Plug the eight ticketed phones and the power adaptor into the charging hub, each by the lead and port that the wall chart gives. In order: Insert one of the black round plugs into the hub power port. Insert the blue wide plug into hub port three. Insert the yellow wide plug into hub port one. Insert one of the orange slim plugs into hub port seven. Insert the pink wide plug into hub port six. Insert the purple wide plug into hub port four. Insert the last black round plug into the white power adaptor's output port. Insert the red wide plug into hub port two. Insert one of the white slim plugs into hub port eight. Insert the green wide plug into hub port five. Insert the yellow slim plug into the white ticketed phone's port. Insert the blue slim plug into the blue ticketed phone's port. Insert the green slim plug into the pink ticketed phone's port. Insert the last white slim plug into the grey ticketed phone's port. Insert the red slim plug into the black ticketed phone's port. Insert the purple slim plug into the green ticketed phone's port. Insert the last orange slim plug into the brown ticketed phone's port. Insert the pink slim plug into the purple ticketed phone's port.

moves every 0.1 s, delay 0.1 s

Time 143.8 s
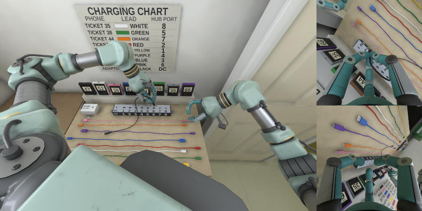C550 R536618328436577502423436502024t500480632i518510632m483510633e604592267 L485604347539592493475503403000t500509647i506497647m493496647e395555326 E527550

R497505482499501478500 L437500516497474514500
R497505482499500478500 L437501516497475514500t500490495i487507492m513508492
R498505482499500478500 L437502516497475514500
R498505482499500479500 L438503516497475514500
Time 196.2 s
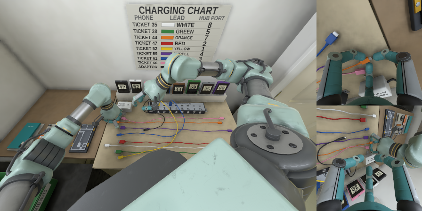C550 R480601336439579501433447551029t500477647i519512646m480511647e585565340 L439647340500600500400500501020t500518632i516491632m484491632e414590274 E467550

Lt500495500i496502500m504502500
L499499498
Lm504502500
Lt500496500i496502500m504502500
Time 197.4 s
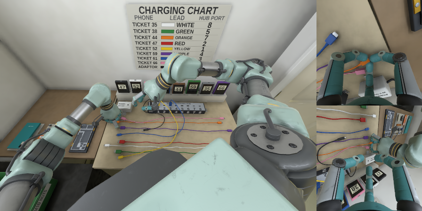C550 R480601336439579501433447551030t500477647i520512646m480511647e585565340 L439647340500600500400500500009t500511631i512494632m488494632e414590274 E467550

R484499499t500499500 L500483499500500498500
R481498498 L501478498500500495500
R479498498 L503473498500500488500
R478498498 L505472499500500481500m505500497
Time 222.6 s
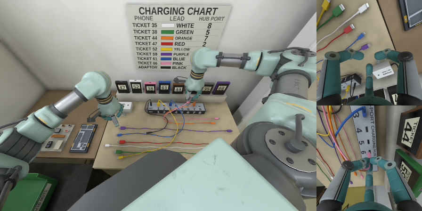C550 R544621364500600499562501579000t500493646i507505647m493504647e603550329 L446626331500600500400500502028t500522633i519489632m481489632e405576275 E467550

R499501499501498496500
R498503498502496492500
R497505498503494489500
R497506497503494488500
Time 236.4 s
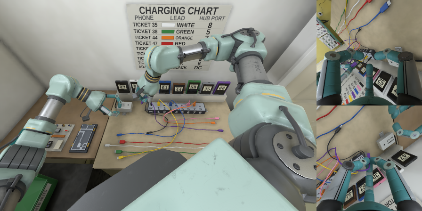C550 R487605350474595515465476591001t500493647i507504647m492505647e572541347 L454619337567574499426567500028t500522632i520489632m480490632e405588269 E467550

R559500521495532488500 L535505481500498525500
R561502522495532489500 L535505481500499526500
R560503521495532489500 L535505481500499526500
R559507521495532489500 L534505481499499526500
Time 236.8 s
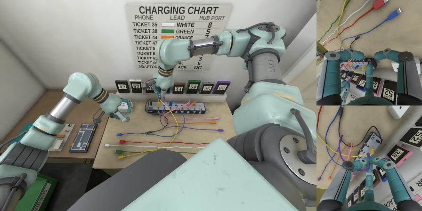C550 R508605358494599515501485599001t500493647i507504647m492505647e582538343 L465621332541591500409541498028t500522632i520489632m480490632e408584273 E467550

R549519517495530489500 L534505481499499525500
R537532513495527490500 L533505482499499525500
R520538506497520492500 L528505485500499521500
R508535502498513495500e487509507 L521504488500499516500e530483518
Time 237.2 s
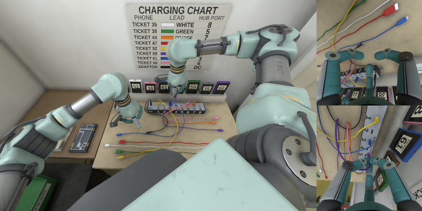C550 R524613364510599508534489593001t500493647i507504647m492505647e584541342 L476624326511599500401511497028t500522632i520489632m480490632e417575282 E467550

R501522499 L511502492500499509500e520493510
R499509498500502499500 L504499495500500504500
L500498497
hold
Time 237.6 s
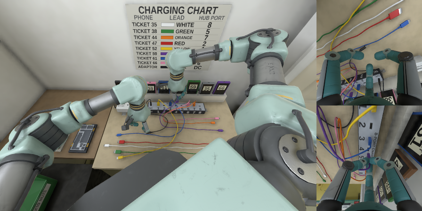C550 R526621364514599506541489591001t500493647i507504647m492505647e582542343 L480625323500600500400500496028t500522632i520489632m480490632e422573284 E467550

L500499498500500500500
hold
hold
hold
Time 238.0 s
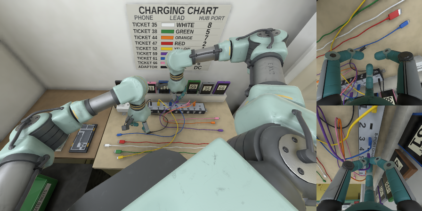C550 R526621364514599506541489591001t500493647i507504647m492505647e582542343 L480625323500600500400500496028t500522632i520489632m480490632e422573284 E467550

R499498499
hold
hold
hold
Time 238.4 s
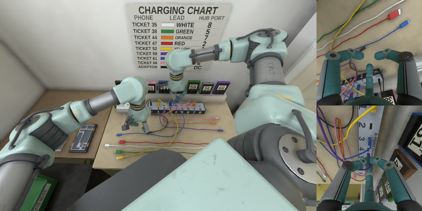C550 R525621365514599506541489591001t500493647i507504647m492505647e582542343 L480625323500600500400500496028t500522632i520489632m480490632e422573284 E467550

hold
hold
hold
R500498498
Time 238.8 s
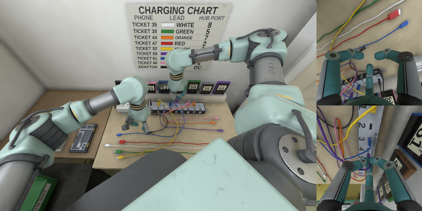C550 R525621365514599506541489591001t500493647i507504647m492505647e582542343 L480625323500600500400500496028t500522632i520489632m480490632e422573284 E467550

hold
hold
hold
hold
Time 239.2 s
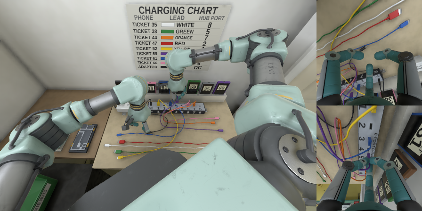C550 R526621365514599506541489591001t500493647i507504647m492505647e582542343 L480625323500600500400500496028t500522632i520489632m480490632e422573284 E467550

hold
hold
hold
hold
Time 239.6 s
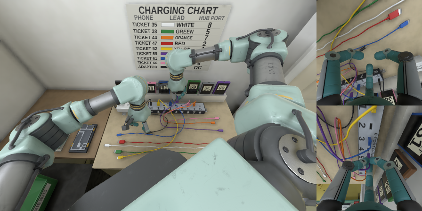C550 R526621365514599506541489591001t500493647i507504647m492505647e582542343 L480625323500600500400500496028t500522632i520489632m480490632e422573284 E467550

hold
hold
hold
hold
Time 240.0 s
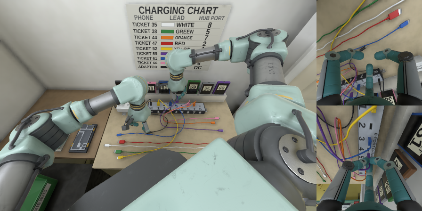C550 R526621365514599506541489591001t500493647i507504647m492505647e582542343 L480625323500600500400500496028t500522632i520489632m480490632e422573284 E467550

hold
hold
hold
hold
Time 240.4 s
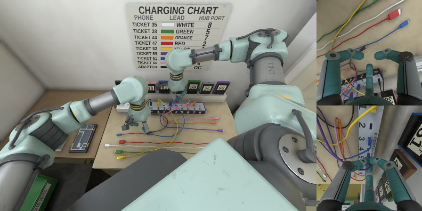C550 R526621365514599506541489591001t500493647i507504647m492505647e582542343 L480625323500600500400500496028t500522632i520489632m480490632e422573284 E467550

hold
hold
R500502498501504502500
R501506498502508504500
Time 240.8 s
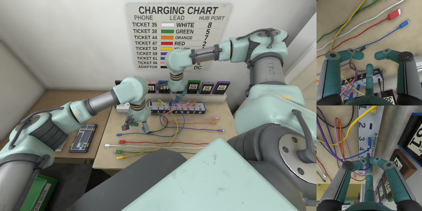C550 R525621365514599506541489591001t500493647i507504647m492505647e582542343 L480625323500600500400500496028t500522632i520489632m480490632e422573284 E467550

R502509498502510505500
R502509498502509505500
R501508498502506503500
R500506498
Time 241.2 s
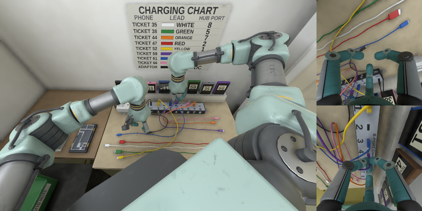C550 R526624365509599507551489585001t500493647i507504647m492505647e585544341 L480625323500600500400500496028t500522632i520489632m480490632e422573284 E467550

R499505498
R499503498
R499502499
R500502499
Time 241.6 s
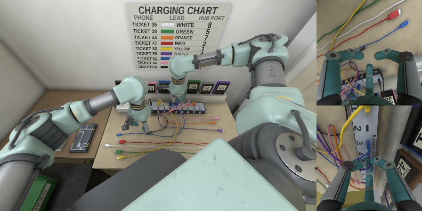C550 R526626364509599508552489584001t500493647i507504647m492505647e585545342 L480625323500600500400500496028t500522632i520489632m480490632e422573284 E467550

hold
hold
hold
R500503499
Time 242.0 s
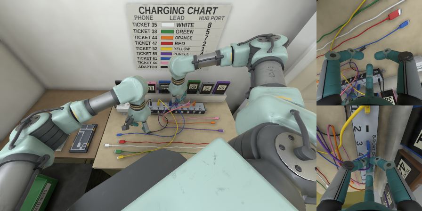C550 R526627365508599508552489584001t500493647i507504647m492505647e585545342 L480625324500600500400500496028t500522632i520489632m480490632e422573284 E467550

R500505499499500500500
R500507499
R500508498
R501509498
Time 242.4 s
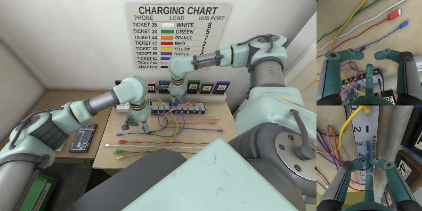C550 R526627365508599507552489585001t500493646i507504647m492505647e585546342 L480625324500600500400500496028t500522632i520489632m480490632e422573285 E467550

R501510498
hold
hold
hold
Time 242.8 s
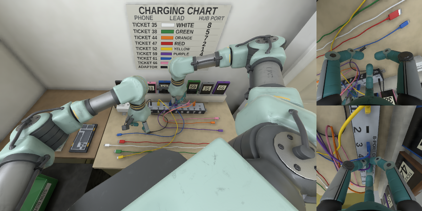C550 R526628365508599507552489585001t500493646i507505647m491505647e584546343 L480625324500600500400500496028t500522632i520489632m480490632e422573285 E467550

R501506499
hold
hold
hold
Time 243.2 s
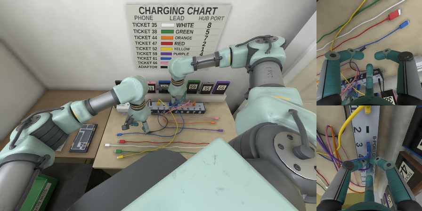C550 R526628365508599507552489585001t500493646i507505647m491505647e584546343 L480625324500600500400500496028t500522632i520489632m480490632e422573285 E467550

hold
hold
hold
hold
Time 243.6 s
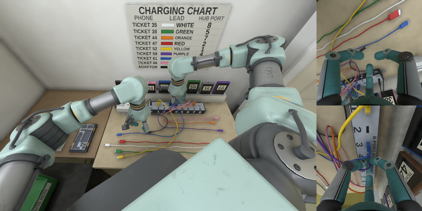C550 R526628365508599507552489585001t500493646i507505647m491505647e584546343 L480625324500600500400500496028t500522632i520489632m480490632e422573285 E467550

hold
hold
hold
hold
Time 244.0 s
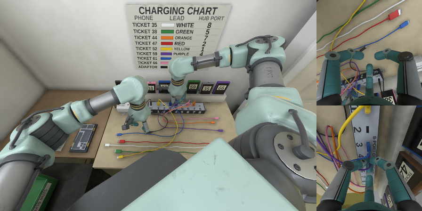C550 R526628365508599507552489585001t500493646i507505647m491505647e584546343 L480625324500600500400500496028t500522632i520489632m480490632e422573285 E467550

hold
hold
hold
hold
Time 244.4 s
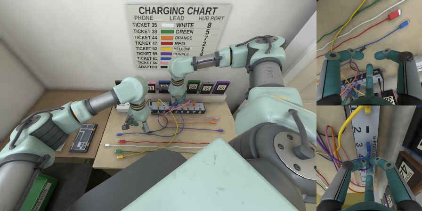C550 R526628365508599507552489585001t500493646i507505647m491505647e584546343 L480625324500600500400500496028t500522632i520489632m480490632e422573285 E467550

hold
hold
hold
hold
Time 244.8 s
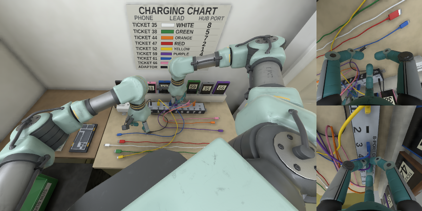C550 R526628365508599507552489585001t500493646i507505647m491505647e584546343 L480625324500600500400500496028t500522632i520489632m480490632e422573285 E467550

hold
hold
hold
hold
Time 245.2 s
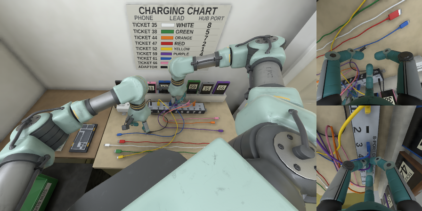C550 R526628365508599507552489585001t500493646i507505647m491505647e584546343 L480625324500600500400500496028t500522632i520489632m480490632e422573285 E467550

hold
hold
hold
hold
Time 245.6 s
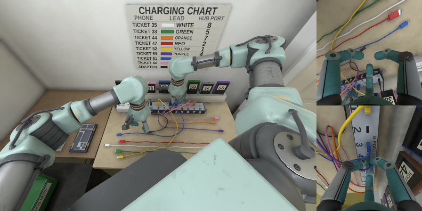C550 R526628365508599507552489585001t500493646i507505647m491505647e584546343 L480625324500600500400500496028t500522632i520489632m480490632e422573285 E467550

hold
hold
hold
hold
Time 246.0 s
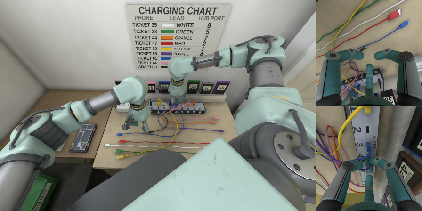C550 R526628365508599507552489585001t500493646i507505647m491505647e584546343 L480625324500600500400500496028t500522632i520489632m480490632e422573285 E467550

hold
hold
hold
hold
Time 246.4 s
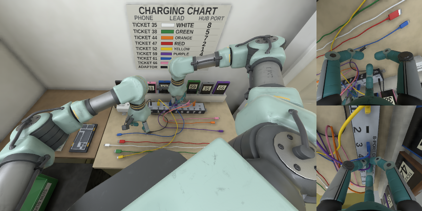C550 R526628365508599507552489585001t500493646i507505647m491505647e584546343 L480625324500600500400500496028t500522632i520489632m480490632e422573285 E467550

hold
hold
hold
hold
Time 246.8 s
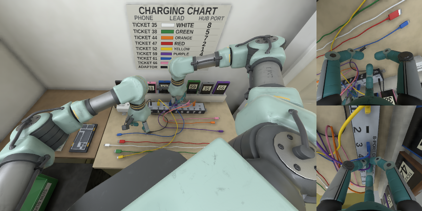C550 R526628365508599507552489585001t500493646i507505647m491505647e584546343 L480625324500600500400500496028t500522632i520489632m480490632e422573285 E467550

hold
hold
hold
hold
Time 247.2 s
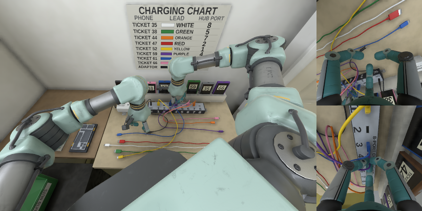C550 R526628365508599507552489585001t500493646i507505647m491505647e584546343 L480625324500600500400500496028t500522632i520489632m480490632e422573285 E467550

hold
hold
R501503498 L501502499500499500500t500497500i498501500m502500500
R501500498t500508495i487492491m512493492 L502505499500498500500t500495500i496502500m504501500
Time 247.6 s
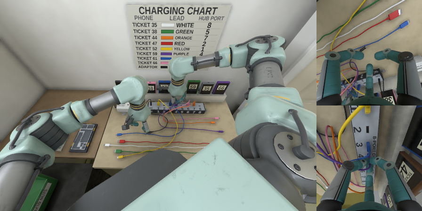C550 R526628365508599507552489585001t500493646i507505647m491505647e584546343 L480625324500600500400500496028t500522632i520489632m480490632e422573285 E467550

R501499499t500497498i499499496m502499497 L503509499500497500500i496502500
R501498499t500488500i509504499m493504500 L504511499500497500500t500501500i499500500m500500501
R500492498t500486501i511506500m490505501 L504513498500497500500t500499499i497501498m503502499
R500481497t500487501i512507501m490506501 L504513498501496500500t500499500i499501500m502501500
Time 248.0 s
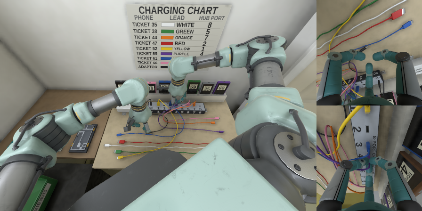C550 R526628365509599507552490585009t500487645i510506645m489506645e585546342 L481629323500600499400500493022t500519632i516491632m483490632e423575284 E467550

R499463492502496502500t500494501i506504501m495503501 L504513498501496500500t500499500i498501499m502501499
R500448487503490504500t500499500 L504513498501496500500t500498499i496502498m504502498
R499446482506481506500 L504514498500496500500t500499500i499500500m501501500
R500455478507474508500 L504514498500496500500t500498499i497502499m503502499
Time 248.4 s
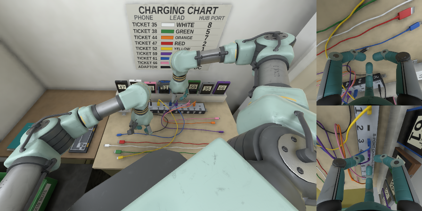C550 R526616362505599510547489588027t500478647i518511646m482510647e591541338 L483634323500600500401500488016t500517631i513492631m486492631e425579283 E467550

R499470477508469509500t500501500i500499500 L503513499500496500500t500501501i502499502m498499502
R499481478508468510500 L503513499500496500500
R498487479508468510500 L503512500501496500500e507514496
R498489479508468511500 L502511499
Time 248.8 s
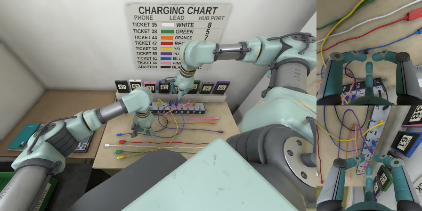C550 R525606356488598518514483598026t500479646i518510646m482510647e602543330 L484639324499600500401499483017t500517632i514492632m486492632e427583283 E467550

R498489479509468511500 L502513499
R499490479509468511500 L500515498500499500500
R499493479509468511500 L500515498
R499496479508467510500 L500511498
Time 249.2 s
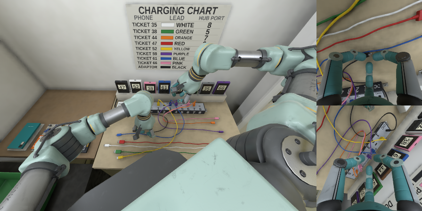C550 R524602349468593520479473594025t500479647i518510646m482510647e612547320 L484644324500600500402500481018t500517632i515491632m485491633e428587281 E467550

R498498479508467510500 L500505499
R498499480509467511500
R498499480509468511500
R498499481509469511500
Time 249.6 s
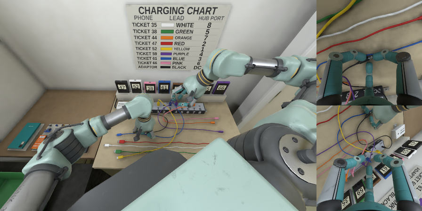C550 R523602342450586513449459576025t500479647i518510646m482511647e619550311 L484646324500600500402500481018t500517632i515492632m485491633e429588281 E467550

R498499483507473509500e509507484 Lt500499501
R498499487506479507500e505508490
R499499492504487504500e502504496 Li500500501
Re501502498
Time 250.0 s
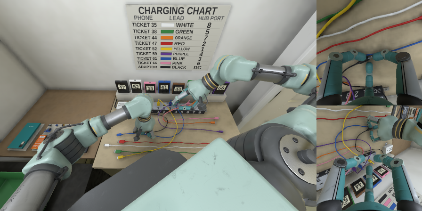C550 R522602337439579503434448554025t500479647i518510646m482510647e622553306 L484646324499600500402499481018t500517633i515491632m485491633e429588281 E467550

Li500500502
hold
hold
Lt500496500i497502501m504502500
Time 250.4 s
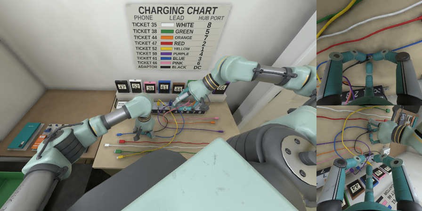C550 R522602336438579501433447551025t500479647i518510646m482510647e622552306 L484646324499600500402499481018t500517633i515492633m485491633e429588281 E467550

Lt500495500i496503500
L500500499t500500499i499500500m505503500
L500499499m505503500
Lt500501499m505503500
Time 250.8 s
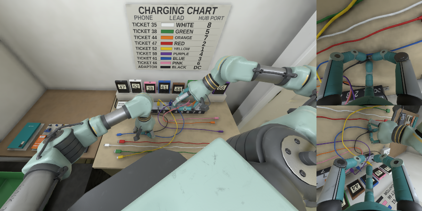C550 R522602336438579501433447551025t500479647i518510646m482510647e622552306 L484646324500600500402499481013t500516632i514492633m490494633e429588281 E467550

Lm505503500
R499498498 L499499498i499500500m501500499
Lt500497499i496502498m503502497
Lt500496498i494503497m505502496
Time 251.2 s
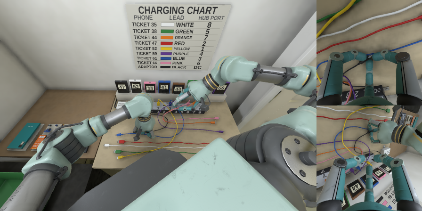C550 R522602336438579501433447552025t500479647i518510646m482510647e622552306 L484646324500600500402500481012t500516632i514492633m492496633e428588281 E467550

hold
hold
hold
Lt500499500
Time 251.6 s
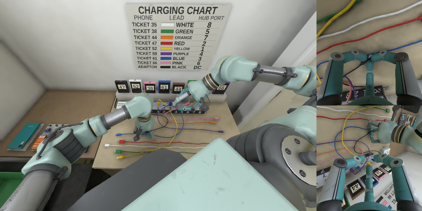C550 R522602336438579501433447551025t500479647i518510646m482510647e622552306 L484646324500600500402500481008t500513631i513493632m492498632e428588281 E467550

hold
Li494503497
L500500499t500499500m505501497
hold
